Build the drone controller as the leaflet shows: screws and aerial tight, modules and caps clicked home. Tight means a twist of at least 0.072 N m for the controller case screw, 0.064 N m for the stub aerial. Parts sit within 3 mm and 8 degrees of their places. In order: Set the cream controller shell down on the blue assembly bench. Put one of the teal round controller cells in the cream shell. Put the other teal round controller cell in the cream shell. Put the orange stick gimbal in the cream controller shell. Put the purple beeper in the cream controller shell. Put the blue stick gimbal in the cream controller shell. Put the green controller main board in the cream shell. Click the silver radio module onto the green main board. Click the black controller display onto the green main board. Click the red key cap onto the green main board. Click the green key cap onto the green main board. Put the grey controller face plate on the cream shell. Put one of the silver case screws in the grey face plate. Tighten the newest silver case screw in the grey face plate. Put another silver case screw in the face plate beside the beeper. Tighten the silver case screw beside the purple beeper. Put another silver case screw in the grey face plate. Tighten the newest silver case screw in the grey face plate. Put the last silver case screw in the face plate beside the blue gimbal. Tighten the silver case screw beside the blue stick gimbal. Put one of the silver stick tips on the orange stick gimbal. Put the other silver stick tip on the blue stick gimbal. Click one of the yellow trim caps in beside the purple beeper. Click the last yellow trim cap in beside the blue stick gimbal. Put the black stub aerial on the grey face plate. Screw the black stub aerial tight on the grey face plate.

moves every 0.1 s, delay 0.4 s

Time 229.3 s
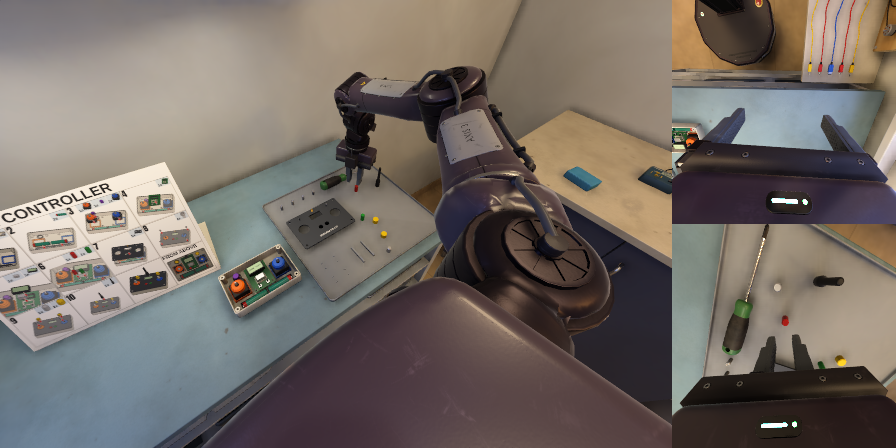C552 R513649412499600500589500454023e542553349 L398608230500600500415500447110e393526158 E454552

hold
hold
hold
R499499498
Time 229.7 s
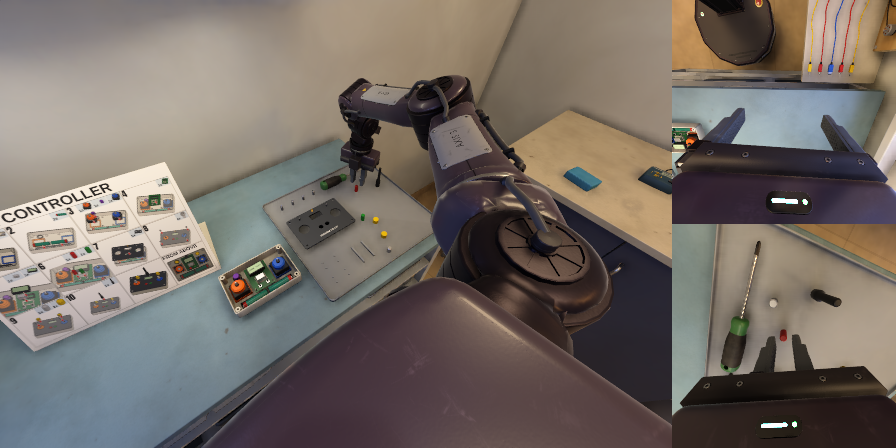C552 R515653415499600500587501451023e540556349 L398608230500600500415500447110e393526158 E454552

R499498497
hold
hold
R500499498
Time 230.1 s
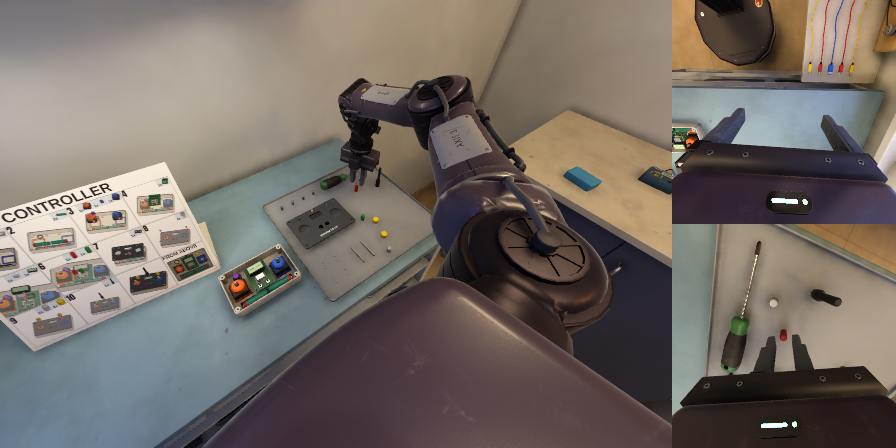C552 R515653415499600500587501451023e540556349 L398608230500600500415500447110e393526158 E454552

hold
hold
hold
hold
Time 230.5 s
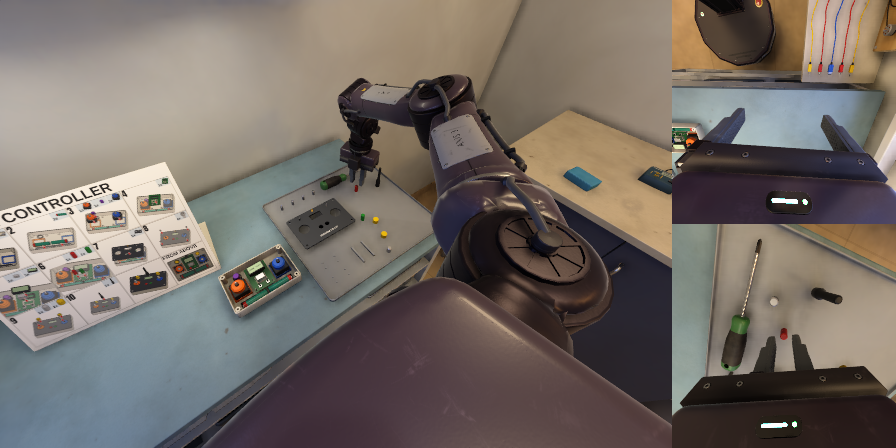C552 R514653414499600500587501451023e540555349 L398608230500600500415500447110e393526158 E454552

R501506499
R501512499500500499500
R500513498
R500511498500500500500
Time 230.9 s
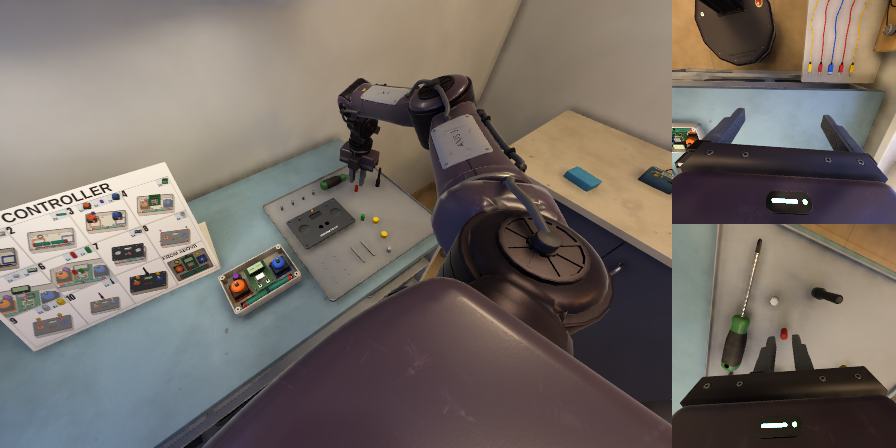C552 R514653414499600500587501451023e540555349 L398608230500600500415500447110e393526158 E454552

R501506498
hold
hold
R500498498500500500477
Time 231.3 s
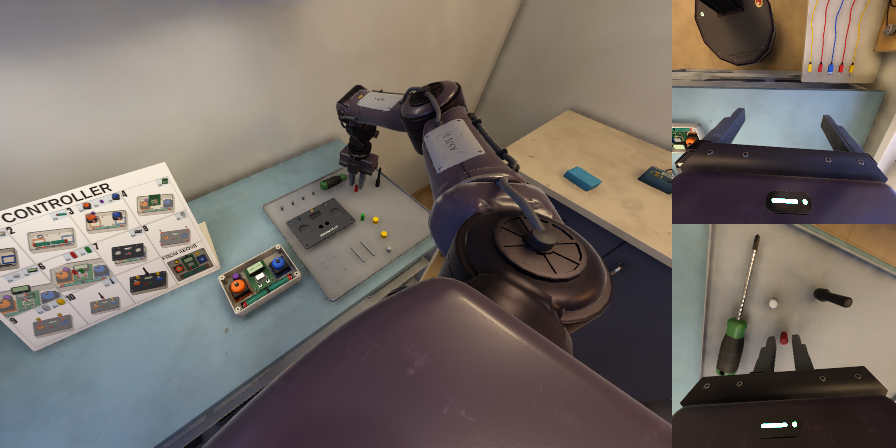C552 R514657414500600500587500451023e537558349 L398608230500600500415500447110e393526158 E454552

hold
hold
hold
hold
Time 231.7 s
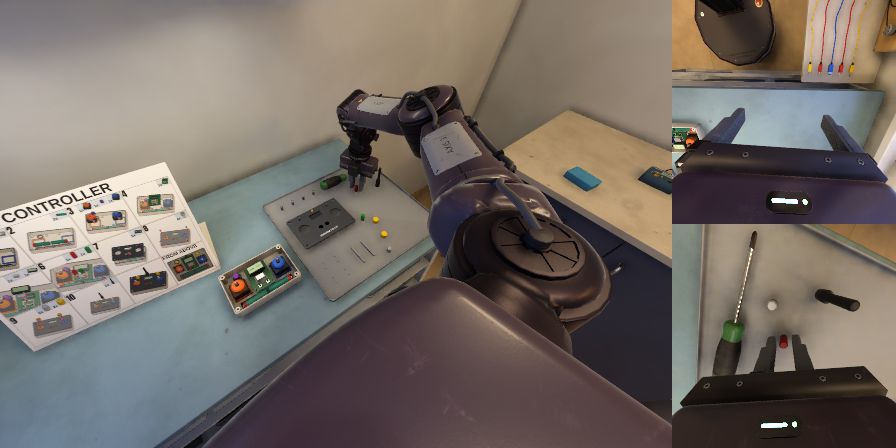C552 R514659414500600500587500452023e537559349 L398608230500600500415500447110e393526158 E454552

hold
hold
hold
hold
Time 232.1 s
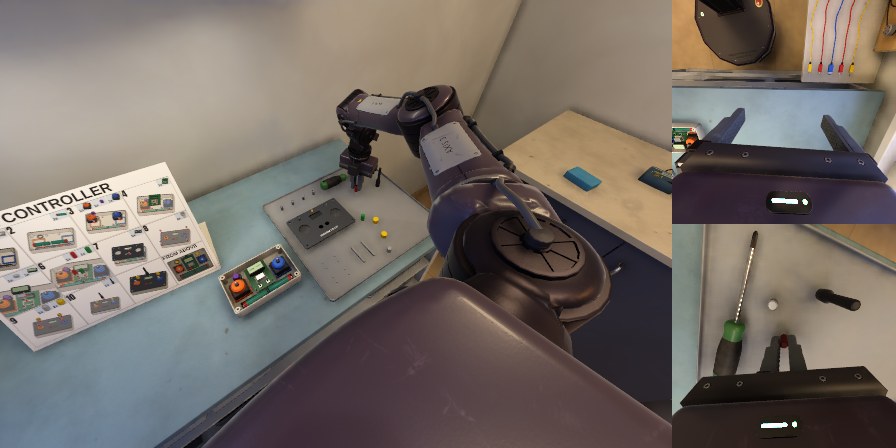C552 R514659414500600500587500452011e537559349 L398608230500600500415500447110e393526158 E454552

hold
hold
hold
R500498498
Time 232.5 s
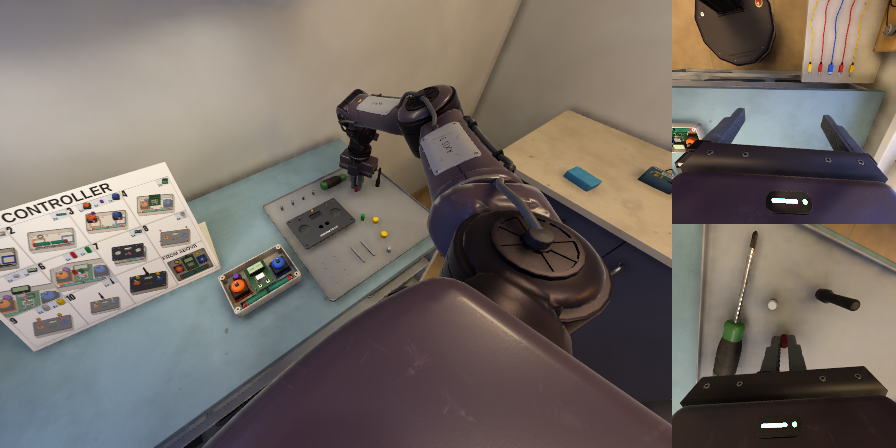C552 R514659414500600500587500452011e537559349 L398608230500600500415500447110e393526158 E454552

R500489498
R501479498
R500468498
R497462494500499500500
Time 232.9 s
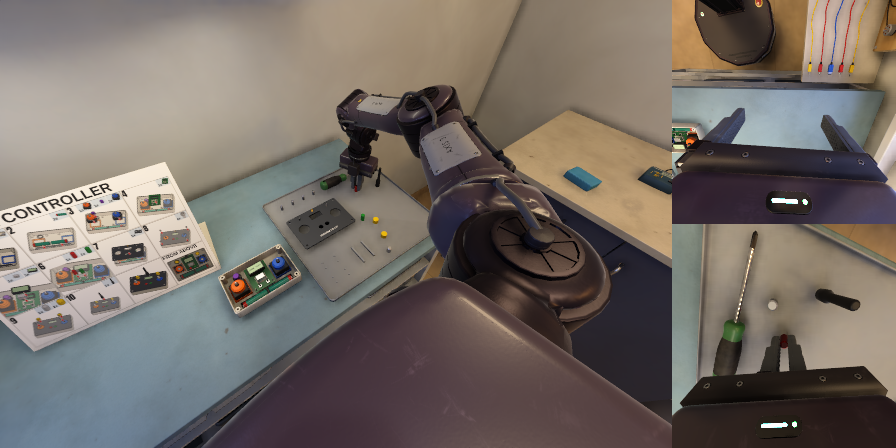C552 R514659414500600500587500452011e537559349 L398608230500600500415500447110e393526158 E454552

R485472478500493500500e518480498
R473487462500487500500e521484497
R468495453500484500500
R465498451499482500500
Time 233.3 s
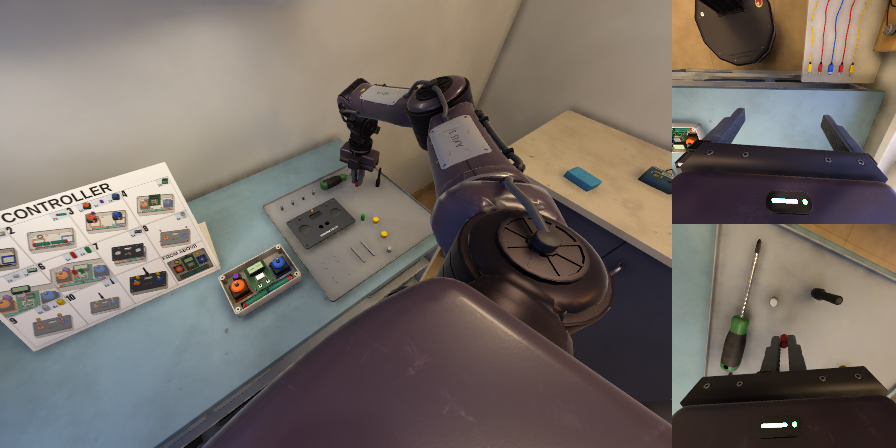C552 R514651414500600500587500452011e540555349 L398608230500600500415500447110e393526158 E454552

R464500450499482500500
R464499450500483500500
R465499451500483500500
R465499451499482500500e485495503
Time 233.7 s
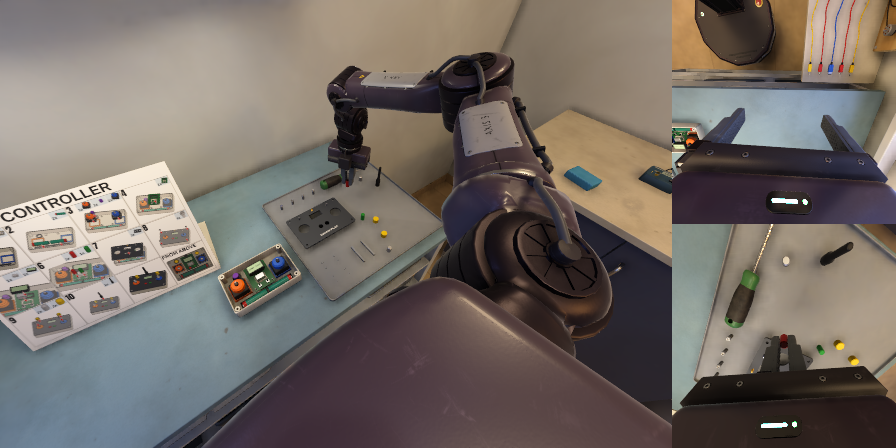C552 R504642401500600501594500467011e550547347 L398607230500600500415500447110e393526158 E454552

R465500450499482500500
R464499451500483500500
R465499451500483500500
R465499451499483500500
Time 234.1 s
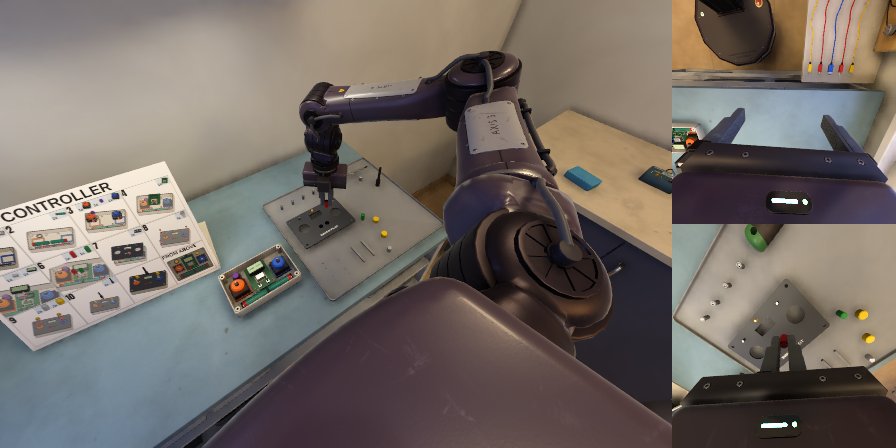C552 R488642379500600501600500494011e550547347 L398608230500600500415500447110e393526158 E454552

R465499452499483500500e463497501
R466500451500482500500e460497499
R466500451500482501500e458499496
R467502454500484500500e457501494
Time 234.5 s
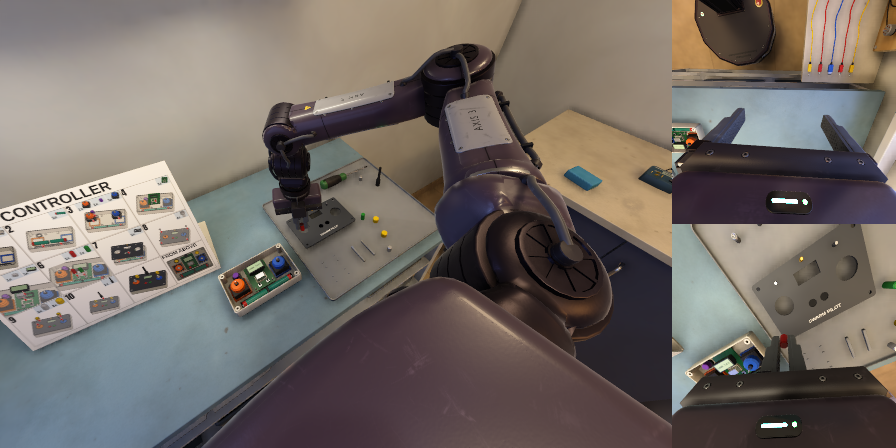C551 R472642357501600501598499521011e540545349 L398607230500600500415500447110e394526158 E454552

R475510465500488500500e463506493
R485520478499492501500e475510494
R494521490499496501500e487512497
R499515498
